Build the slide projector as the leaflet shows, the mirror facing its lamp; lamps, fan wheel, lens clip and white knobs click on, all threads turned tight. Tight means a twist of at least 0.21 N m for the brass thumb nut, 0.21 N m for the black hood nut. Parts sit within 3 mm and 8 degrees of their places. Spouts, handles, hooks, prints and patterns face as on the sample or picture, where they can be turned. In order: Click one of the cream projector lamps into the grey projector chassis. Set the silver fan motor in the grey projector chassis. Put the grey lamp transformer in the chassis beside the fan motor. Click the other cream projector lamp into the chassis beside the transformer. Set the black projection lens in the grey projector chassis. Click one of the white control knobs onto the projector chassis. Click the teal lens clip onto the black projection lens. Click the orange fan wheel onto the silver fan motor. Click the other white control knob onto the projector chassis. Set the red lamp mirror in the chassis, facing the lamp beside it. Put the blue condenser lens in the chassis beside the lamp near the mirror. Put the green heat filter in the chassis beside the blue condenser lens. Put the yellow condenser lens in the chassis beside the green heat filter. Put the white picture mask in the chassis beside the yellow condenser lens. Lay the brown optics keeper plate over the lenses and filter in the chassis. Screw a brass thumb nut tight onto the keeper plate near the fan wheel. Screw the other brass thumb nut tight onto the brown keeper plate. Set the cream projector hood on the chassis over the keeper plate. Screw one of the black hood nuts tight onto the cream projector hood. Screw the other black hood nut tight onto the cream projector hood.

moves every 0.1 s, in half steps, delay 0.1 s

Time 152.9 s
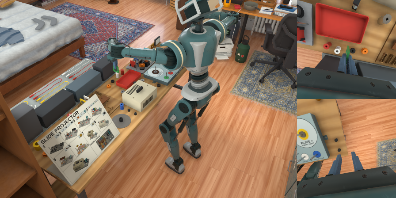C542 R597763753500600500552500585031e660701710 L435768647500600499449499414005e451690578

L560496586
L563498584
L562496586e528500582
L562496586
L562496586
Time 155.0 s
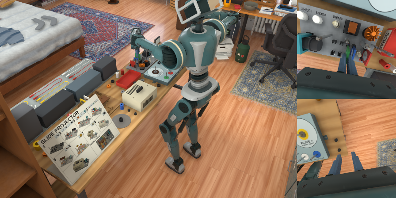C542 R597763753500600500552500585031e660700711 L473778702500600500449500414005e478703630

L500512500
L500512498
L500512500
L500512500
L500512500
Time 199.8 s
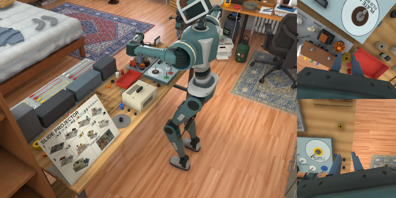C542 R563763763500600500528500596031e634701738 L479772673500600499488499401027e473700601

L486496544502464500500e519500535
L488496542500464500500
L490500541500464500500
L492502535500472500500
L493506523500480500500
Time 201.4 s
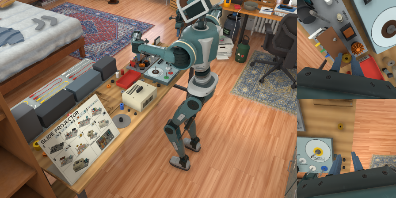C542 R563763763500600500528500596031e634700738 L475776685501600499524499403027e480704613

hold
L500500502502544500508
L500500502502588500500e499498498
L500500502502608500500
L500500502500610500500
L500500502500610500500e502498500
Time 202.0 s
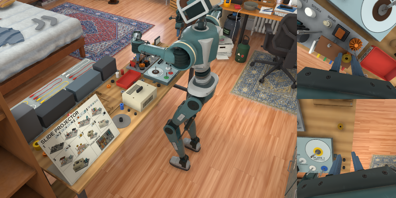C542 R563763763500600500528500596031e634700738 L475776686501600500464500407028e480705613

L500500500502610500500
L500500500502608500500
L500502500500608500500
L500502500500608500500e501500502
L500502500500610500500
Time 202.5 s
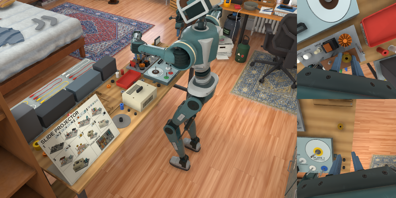C542 R563763763500600500528500596031e634700738 L475776686500600500402500480028e480705613

L500502500500610500500
L500502500500610498500e500500498
L500502500500610498500
L498502500500610500500
L498502500502608500500
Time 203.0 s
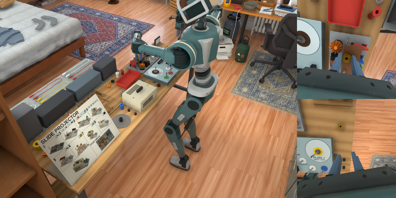C542 R563763763500600500528500596031e634700738 L476776686501600499431501573028e480706613

L498500500502608500500e498498500
L498500500502608500500
L498500500500610500500
L498500500502610500500e498498500
L498500501502608500500
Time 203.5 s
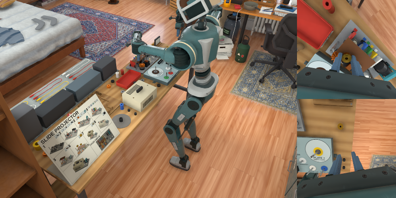C542 R563763763500600500528500596031e634701738 L476776685501600499524501597028e480706612

L498500501502610500500
L498500501502604500500
L498500501500576500500e501496502
L498502501500536500510
L498500501502476500508
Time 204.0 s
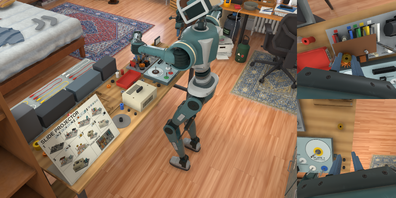C542 R563763763500600500528500596031e634701738 L475776685501600499588500547028e480706613

L500500502500424500500
L500500500500398500500e500498500
L502500500500392500500
L500500500500392500500
L500502500498394500500e501498502
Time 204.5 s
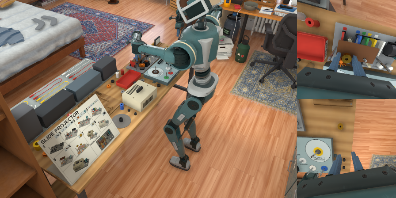C542 R563763763500600500528500596031e634700738 L475776685501600500534500594036e480706612

L500500500498394500500
L502498500500396502500
L500500500500394500500
L500500500500394500500e500496502
L500500500498394500500
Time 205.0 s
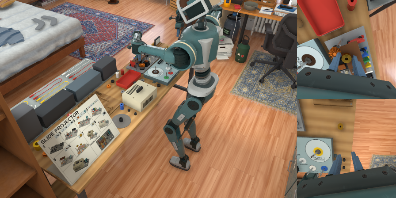C542 R563763763500600500528500596031e634700738 L475776685501600500441501581036e480706612

L502500500498394500500
L500500500500392500500e500498502
L498500500500394500500
L500500500500396500500
L500500500498394500500e501496502
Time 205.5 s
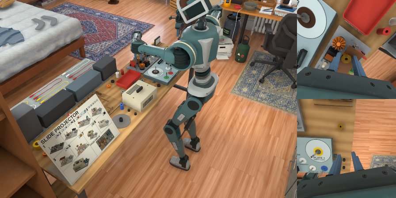C542 R563763763500600500528500596031e634700738 L475776685501600500400501496036e480706612

L500500500498394500500
L500500502500394502500
L500500500500394502500
L500500500500394500500e500496502
L500500500500394500500
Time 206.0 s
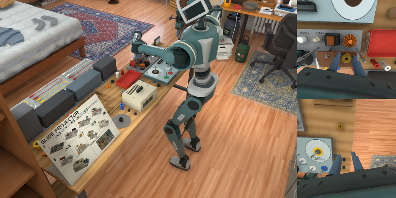C542 R563763763500600500528500596031e634701738 L475776686500600500447500415036e480705613

L500500500500394500500
L500500500500394500500e500496500
L498500500500394500500
L500498500500392500500
L500500500498394500500e502496500
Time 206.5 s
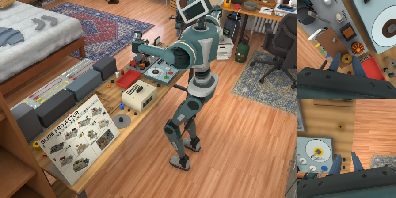C542 R563763763500600500528500596031e634700738 L475776686500600500541500409036e480705613

L500500500498396500500
L500500500500400500490
L500502500500426502500
L500500500500458500500
L500500502500480500500
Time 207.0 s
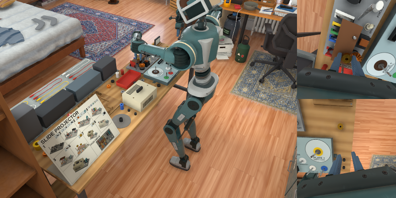C542 R563763763500600500528500596031e634700738 L475776685500600499594499467028e480704613

hold
hold
hold
hold
L500500502500544500500e501496502
L500500502502588500500
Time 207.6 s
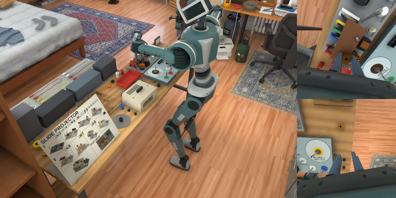C542 R563763763500600500528500596031e634701738 L475776685501600499595499470028e480704613

L500500502502606500500
L500500502500608500500e501498502
L500500502500608500500
L500500502502608499500
L500500502502606499500
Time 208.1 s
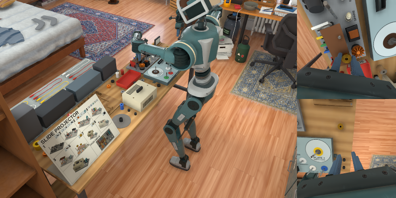C542 R563763763500600500528500596031e634701738 L475776685500600499530499404028e480705613

L500500502500606500500e501498502
L500500502500606500500
L500500500502606500500
L500500500502608499500e498500500
L500500500500606500500
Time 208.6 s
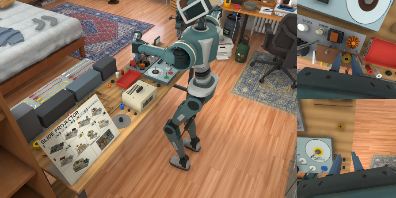C542 R563763763500600500528500596031e634701738 L475776686500600500437500422028e480705613

L500500500500606500500
L500500500500606500500
L500500500500604498500e500498498
L500500500500606498500
L500500500502606500500
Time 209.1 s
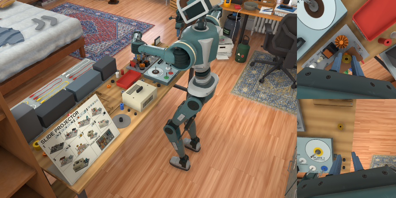C542 R563763763500600500528500596031e634700738 L475776686501600499400501509028e480705613

L500500500502606500500
L498500500500608500500e501498504
L498500500500608500500
L498500500500606500500
L498500500500606498500
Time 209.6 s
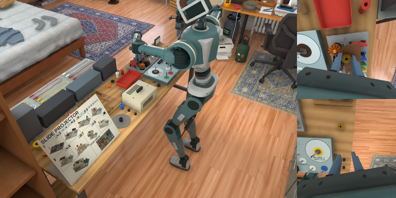C542 R563763763500600500528500596031e634700738 L475776685501600499444501583028e480706613

L498500501500606500500e501496502
L498500501502606500500
L498500501502606500500
L498500501502606500500
L498500501500606500500e502496500
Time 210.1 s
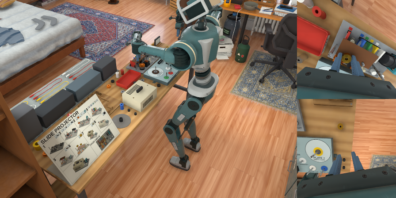C542 R563763763500600500528500596031e634701738 L475776685501600499546500589028e480707613

L500500502500602500500
L500500502502574500500
L500500502502536500507
L500500500500476500500
L500500500500424500500e500496502
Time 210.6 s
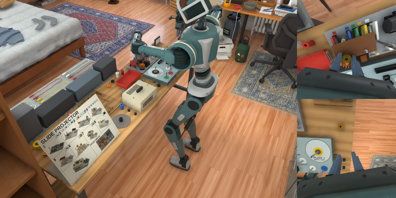C542 R563763763500600500528500596031e634700738 L475776686500600499588500547035e480707613

L500500500500400500500
L500500500500394500500
L500500500500392500500e500498500
L500500500498394500500
L500500500498396500500
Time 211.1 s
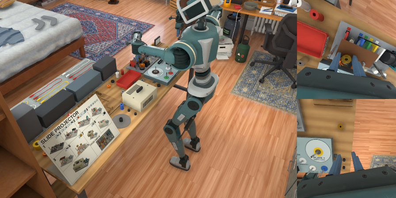C542 R563763763500600500528500596031e634700738 L475776686500600500516500599035e480706613

L502502499500394500500e498498500
L500500500500394502500
L500498500500394500500
L502500500500394500500e500498502
L498500500498394500500
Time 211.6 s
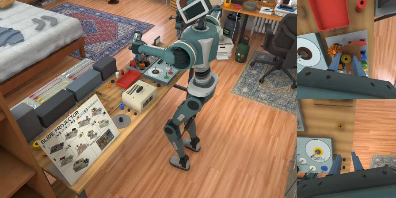C542 R563763763500600500528500596031e634700738 L475776686501600500427501569035e480706612

L500500500500394500500
L500500500500394500500e500498502
L500500500500396500500
L500500500500394500500
L500502500498394500500e501500502
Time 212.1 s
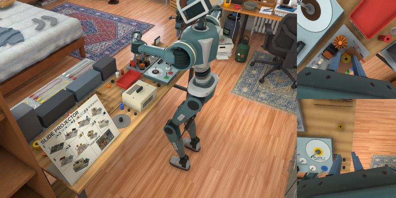C542 R563763763500600500528500596031e634700738 L475776686500600500402500478035e480706612

L500500500498394500500
L502498500500394500500
L500498500500394500500e500494502
L500500500500394500500
L500500502500394502500
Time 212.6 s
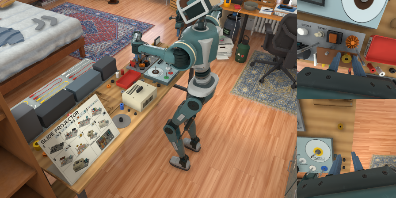C542 R563763763500600500528500596031e634701738 L475776685501600500455500411035e480705613

L500502500498394500500e501500502
L498500500500394500500
L498500500500394502500
L500500498500394500500e500492502
L502500500500394500500
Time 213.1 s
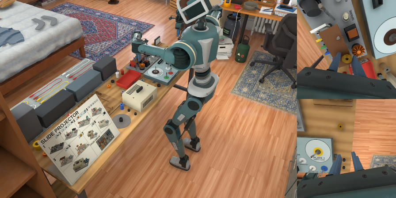C542 R563763763500600500528500596031e634700738 L475777686500600499557500418035e480704613

L500498500500400500490
L500502500498426500500
L500500500500456500500
L500500502500482500500
L500500502500494500500
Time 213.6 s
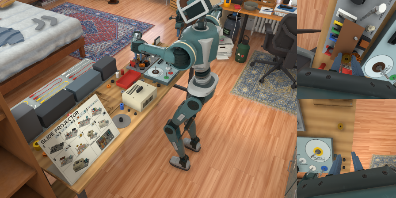C542 R563763763500600500528500596031e634700738 L475776685500600499596499470028e480704613

hold
hold
hold
hold
L500500502500544500500
L500500502502588500500e499498498
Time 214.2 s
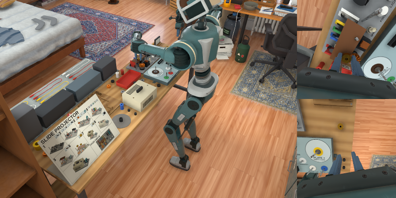C542 R563763763500600500528500596031e634700738 L475776685500600499592499461028e480704613

L500500502502608500500
L500500502500608500500
L500500502500606500500e500502498
L500500502502608499500
L500500502500608498500e500498498
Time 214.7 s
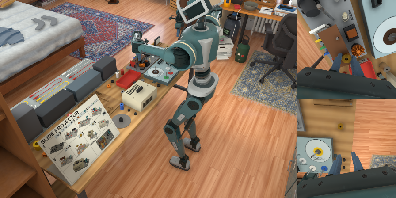C542 R563763763500600500528500596031e634701738 L475776685500600499519499402028e480705613

L500500502500606500500
L500500502502606500500
L500500502502606500500e499500498
L500500502502606500500
L500500502500606498500
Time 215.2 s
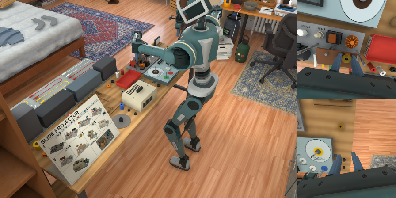C542 R563763763500600500528500596031e634701738 L475776685500600500429500429028e480705613

L500500502500606498500e501500502
L500500502502606499500
L500500502502606500500
L500500500502606500500
L500500500502606499500e498498500
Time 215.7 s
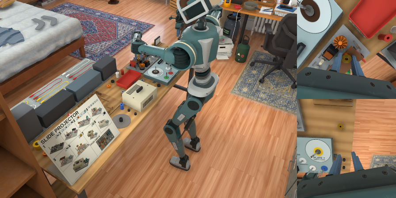C542 R563763763500600500528500596031e634700738 L475777685501600500402501519028e480706613

L500500500500606498500
L500500500500606500500
L500500502500606500500
L500500502502606500500e500498500
L498500501502606500500
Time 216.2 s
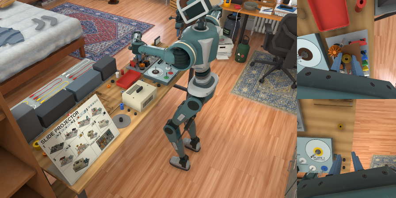C542 R563763763500600500528500596031e634700738 L475777685501600499460501592028e480706613

L498500500500608500500
L498500501500606500500
L498500501500606498500e501498502
L498500501502606499500
L498500501502606500500
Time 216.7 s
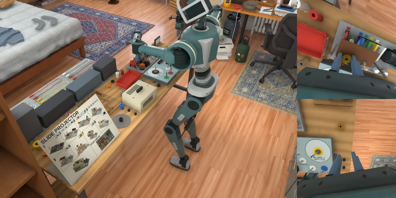C542 R563763763500600500528500596031e634700738 L475777685501600499555500584028e480706613

L498500501502600500500
L500500502502574500500e500496502
L500500502502536500510
L500500502500476500507
L498500500500424500500
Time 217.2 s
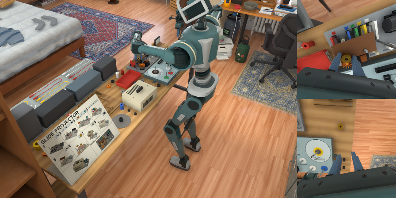C542 R563763763500600500528500596031e634700738 L475777686501600499585500552035e480706613

L500500500500398500500e499498498
L500500500500394500500
L500500500498394500500
L500502498498394500500e500500500
L500500500500392502500
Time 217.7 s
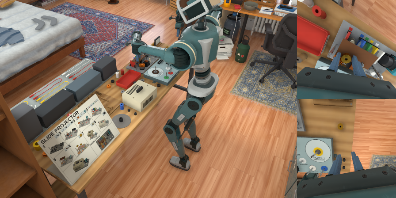C542 R563763763500600500528500596031e634701738 L475777686501600499506501600035e480707613

L500498500500394502500
L500500500500394500500e500496502
L500502500500394500500
L500500500500394500500
L502500500498394500500e502498500
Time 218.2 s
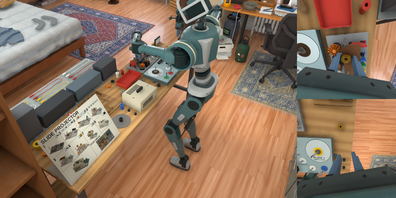C542 R563763763500600500528500596031e634700738 L475777686500600500421500562035e480706612

L500500500498392500500
L500500500500394500500
L500500500500394500500e499496496
L500500500500394500500
L500500500500394500500
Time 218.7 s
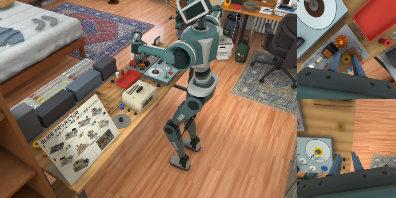C542 R563763763500600500528500596031e634700738 L475777686500600500405500469035e480705613

L500500500500394500500e499498498
L500500500498394500500
L500500500498392500500
L500500500500392500500e500496502
L500500500500394500500
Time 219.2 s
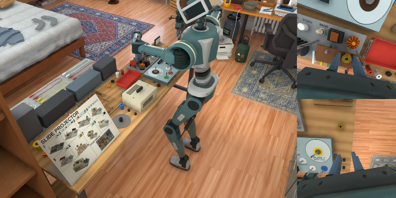C542 R563763763500600500528500596031e634701738 L475777686501600500473500404035e480705613

L500500500500394502500
L500500500498394501500e503496505
L500500500500396500500
L500498500500394500500
L500500500500392500500e500496500
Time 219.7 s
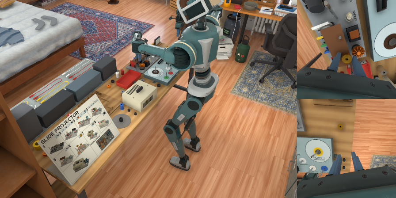C542 R563763763500600500528500596031e634701738 L475777686500600499564499424035e480705613

L500500500500398500490
L500500500500428500500
L500500500500458500500
L498500500500482500500
hold
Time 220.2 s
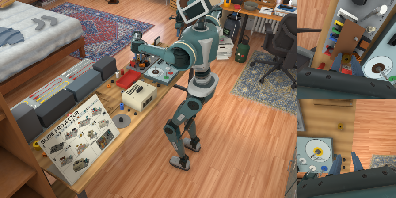C542 R563763763500600500528500596031e634701738 L475777686501600500596499471028e480704613

hold
L498500500500542500500
L498500500500586500500e501500504
L498500500500604500500
L498500500500606500500
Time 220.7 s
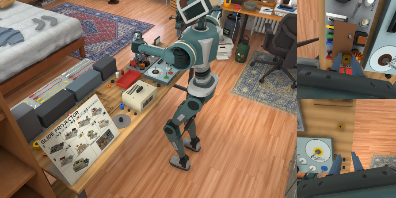C542 R563763763500600500528500596031e634701738 L475777686500600499571499429028e480705613

L498500500502608500500e498500500
L498500501502606500500
L498500501500606500500
L498500501500606500500e501500502
L498500501502606500500
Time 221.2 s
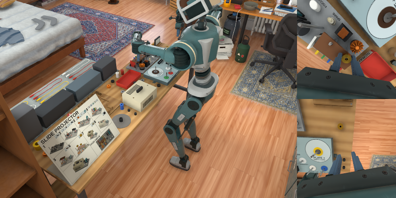C542 R563763763500600500528500596031e634700738 L475777685501600499480499402028e480705613

L498500501502606500500
L498500501500604500500e501500502
L498500501500604500500
L500500502502606500500
L500500502502606499500e499500496
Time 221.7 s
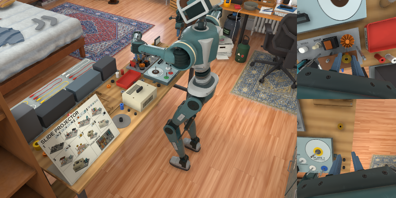C542 R563763763500600500528500596031e634700738 L475777685500600499408500462028e480706613

L500500502502606499500
L500500502500606500500
L500500502500606500500e502500500
L500500502502600500500
L500500502502578500500
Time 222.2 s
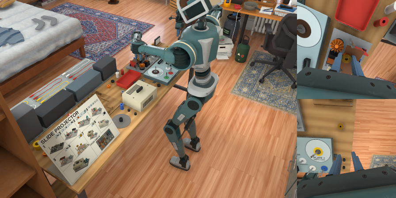C542 R563763763500600500528500596031e634700738 L475777685501600499416501553028e480706613

L500500502500552500500
L500500502500538500500
L500500502500534500500
L500500502500534500500e500494498
L500500502502540499500
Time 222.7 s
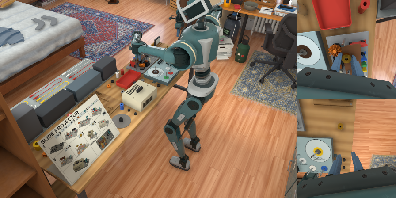C542 R563763763500600500528500596031e634700738 L475777685501600499443501582028e480706613

L500500502502564499500
L500500502502590500500
L500500502500602500500e503496505
L500500502500606500500
L500500502502606500500
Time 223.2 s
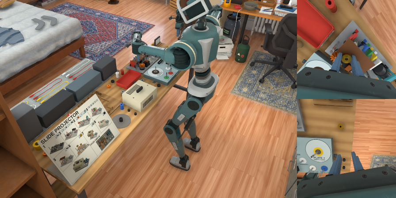C542 R563763763500600500528500596031e634700738 L475777685501600499518501598028e480706613

L500500502502606500500
L500500500502606500500e498498500
L500500502502602499500
L500500502500572498500
L500500500500536500507
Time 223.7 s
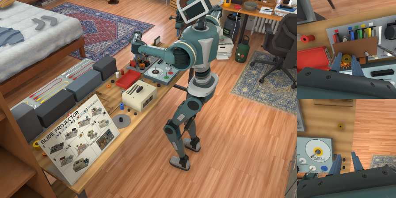C542 R563763763500600500528500596031e634700738 L475777685501600499587500549028e480707613

L500500500500476500500
L500500500500424500500e500496502
L500502500500398500500
L500500500500394502500
L500502500500394500500e499498498
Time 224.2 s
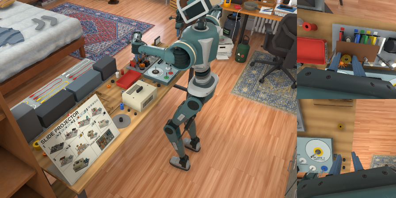C542 R563763763500600500528500596031e634700738 L475777686501600499552500585035e480706613

L500500500500394500500
L500500500498394500500
L500500500498392500500e501496502
L500500500500394500500
L500498500500394502500
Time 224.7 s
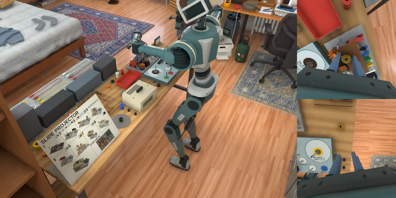C542 R563763763500600500528500596031e634700738 L475777686501600500449501586035e480706613

L500500500498394500500
L500500500498394500500e501498502
L500502500500396500500
L500500500500394500500
L500500500500394500500e500496502
